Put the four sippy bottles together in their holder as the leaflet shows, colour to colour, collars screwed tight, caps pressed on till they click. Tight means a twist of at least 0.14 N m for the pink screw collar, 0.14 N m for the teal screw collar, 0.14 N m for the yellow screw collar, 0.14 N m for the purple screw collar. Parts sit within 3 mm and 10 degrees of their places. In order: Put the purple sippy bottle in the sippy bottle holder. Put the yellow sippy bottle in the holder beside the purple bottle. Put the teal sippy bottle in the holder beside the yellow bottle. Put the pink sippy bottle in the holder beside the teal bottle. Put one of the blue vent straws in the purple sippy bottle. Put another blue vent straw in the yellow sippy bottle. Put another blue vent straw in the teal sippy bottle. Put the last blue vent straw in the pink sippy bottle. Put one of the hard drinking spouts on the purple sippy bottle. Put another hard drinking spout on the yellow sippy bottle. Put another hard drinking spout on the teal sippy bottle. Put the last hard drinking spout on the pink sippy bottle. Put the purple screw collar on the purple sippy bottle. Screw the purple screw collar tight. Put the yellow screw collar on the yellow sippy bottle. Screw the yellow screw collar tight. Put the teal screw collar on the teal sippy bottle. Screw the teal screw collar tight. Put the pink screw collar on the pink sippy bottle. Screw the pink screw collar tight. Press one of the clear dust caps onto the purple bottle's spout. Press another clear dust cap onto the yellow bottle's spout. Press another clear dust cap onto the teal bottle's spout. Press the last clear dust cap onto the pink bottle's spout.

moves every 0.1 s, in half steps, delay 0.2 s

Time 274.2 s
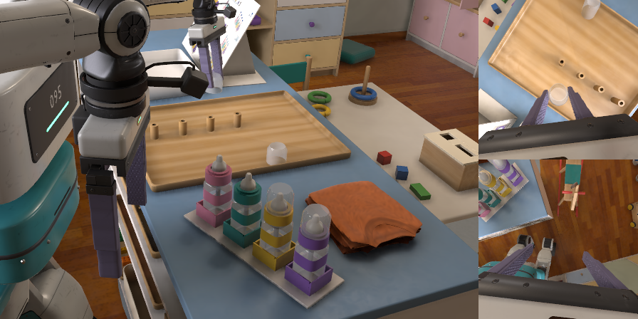C531 R473610387500600500494500400128e422540332 L493658621516598493457500410049e420594583

L504432429
L505456410500502500500
Re501500499 L507480399e482510500
L506496393
L509500390497502500500
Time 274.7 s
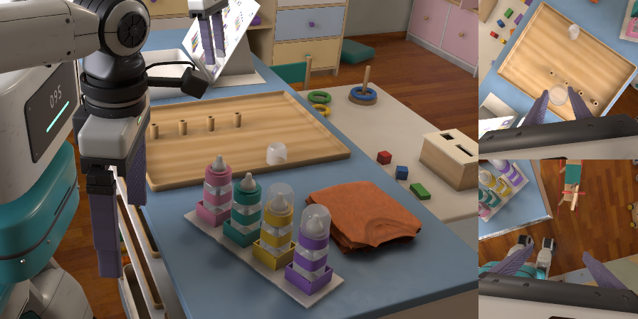C531 R473610387500600500494500400128e422540332 L494637605516598494457501410049e416594583

L506502391
L509502390
L509502390496502502500
L509502390
L508502389497502500500
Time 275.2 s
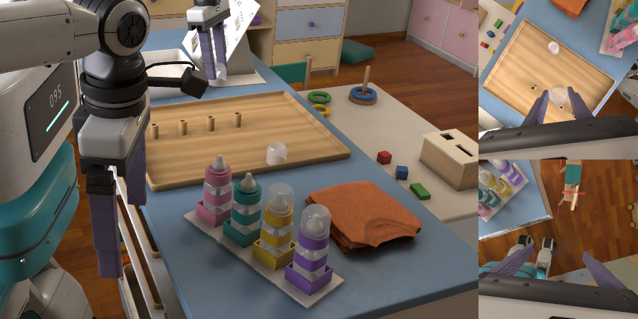C531 R473610387500600500494500400128e422540332 L496636576516599494457502410049e414595583

L506502391
L508500392
L508500392
L506500393497502500500
L506500393
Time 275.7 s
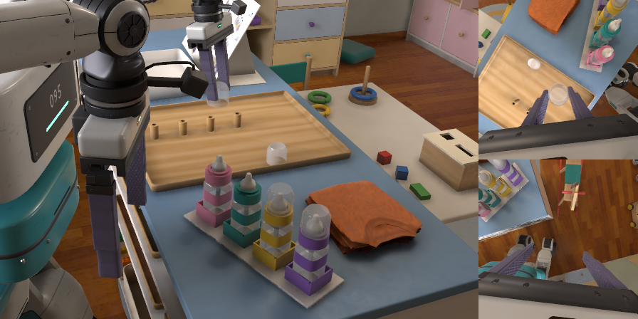C531 R473610387500600500494500400128e422540332 L498636544516599493456501410049e427593583

L508502395499502501500e577484480
L508502395e582482474
L508502395e583480467
L506506393499502499500
L507506396
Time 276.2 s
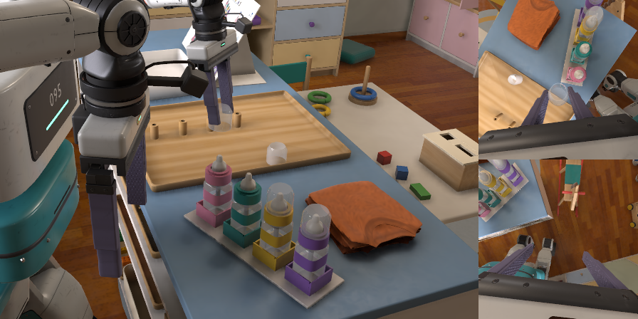C531 R473610387500600500494500400128e422540332 L500636515515599493455500411049e448589576

L506510409
L506510427
L502506459
L501502487
hold
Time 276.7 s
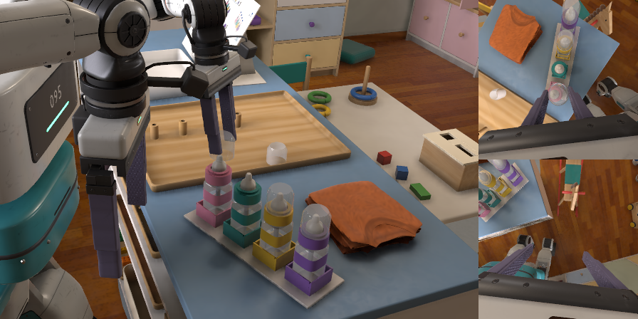C531 R473610387500600500494500400128e422540332 L502639491515599493454501411049e466586565

hold
hold
hold
hold
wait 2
L526502486
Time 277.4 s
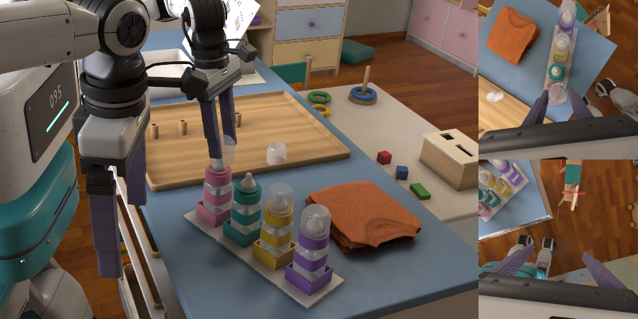C531 R473610387500600500494500400128e422540332 L502639491515598492454500411049e466586565

L552504471
L562518467
L556530470
L534540482
L514544494e504514498
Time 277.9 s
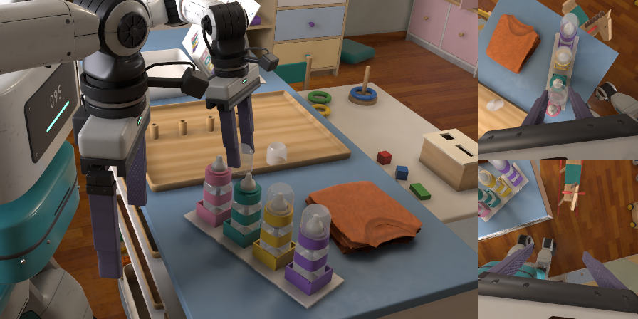C531 R473610387500600500494500400128e422540332 L513642484515599492454500411049e474588558

L503536500e499508501
L500522500
L500510500
hold
hold
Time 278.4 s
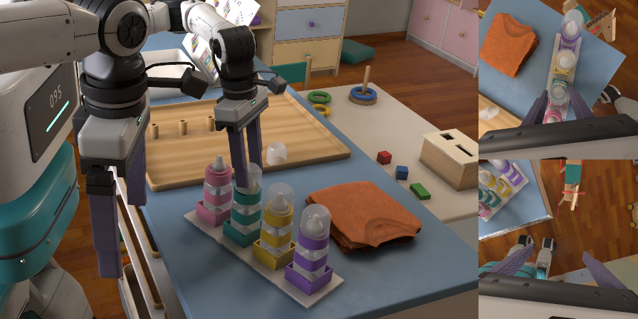C531 R473610387500600500494500400128e422540332 L515650484516598492454500411051e474590557

hold
L500504500500500500490
L500510500
L500514500
L500520500
hold
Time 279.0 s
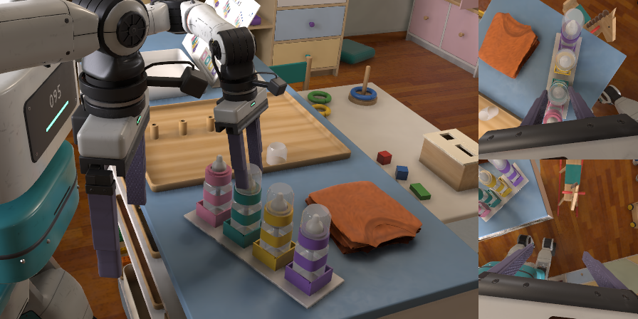C531 R472610387500600500494500400128e422540332 L515651484516598492454500411052e474590558

hold
L500508500
L500498500
L500486500
L499476499
L499482499
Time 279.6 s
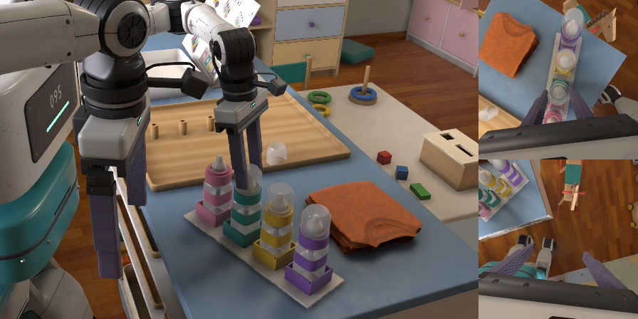C531 R473610387500600500494500400128e422540332 L515650484515598492454500411052e474590557

hold
hold
L501508501
L500516500
L500516500
L500510500500500500512
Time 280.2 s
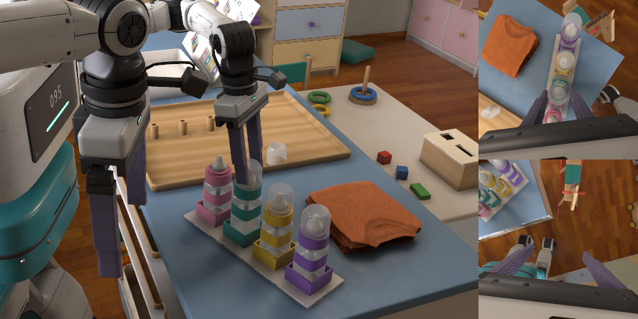C531 R473610387500600500494500400128e422540332 L515649484515598492454500411052e474590557

hold
hold
hold
hold
hold
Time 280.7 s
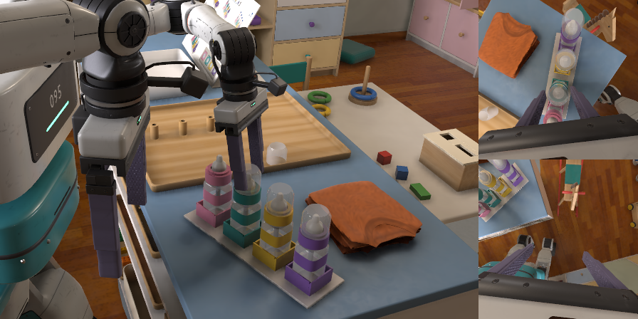C531 R473610387500600500494500400128e422540332 L515651484515598492454500411064e474591557

L500468500
L502440507500502500500
L508444539500508500503
L516468576501516501500
L523490598500520500500
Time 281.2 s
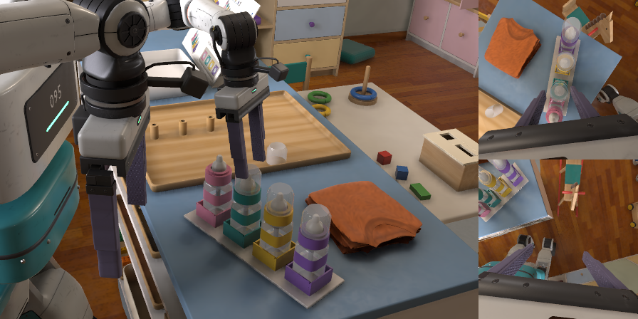C531 R473610387500600500494500400128e422540332 L516642485516598492453500412064e474588557

L522508605500522500500
L522516605500522500500e442508545
L523520603500522500500
L523524603500520500500
L523528603503520500500
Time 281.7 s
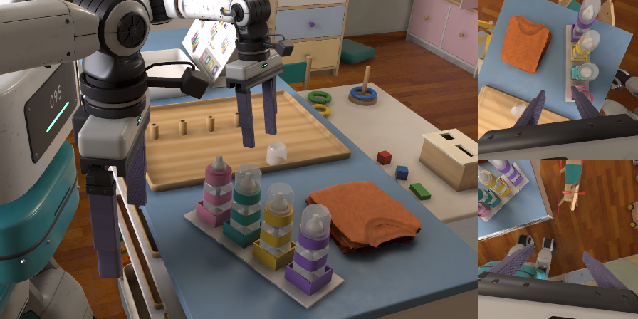C531 R473610387500600500494500400128e422540332 L521642512513598489437500423067e460590570

L522536602503518500500
L520542598501518499500
L520548595501516499500
L521552594501514499500
L521556591500514500500
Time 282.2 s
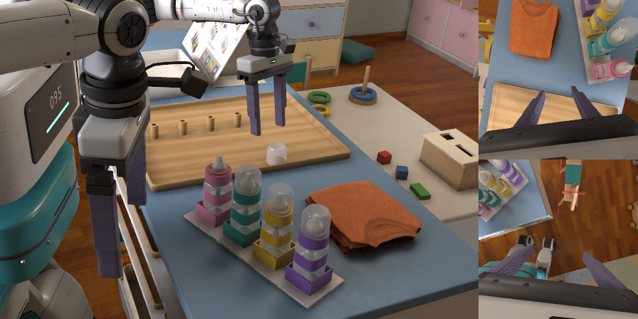C531 R473610387500600500494500400128e422540332 L527652539511598486424500435067e451594576

L520556590500514500500
L517552577501512499500
L514542560504510498500
L509524535
hold
